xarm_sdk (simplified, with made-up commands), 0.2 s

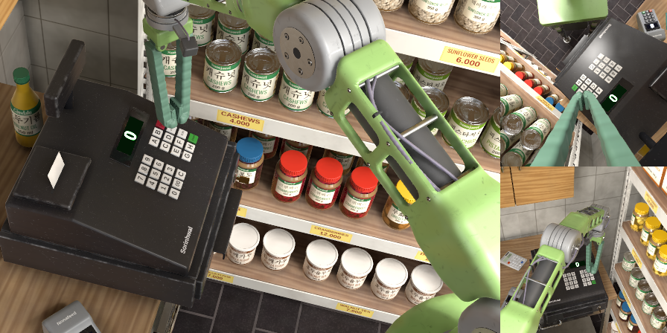R 788 43 939, -12 -3 -99, -4 100 -2, 0. Camera -57 582 2110, 46 -40 -79, -54 -83 11
arm.set_servo_cartesian([787.8, 42.9, 938.6, -178.7, -6.7, -177.8])
arm.set_gripper_position(0)

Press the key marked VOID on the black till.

arm.set_servo_cartesian([791.3, 45.6, 924.6, -178.7, -6.6, -177.8])
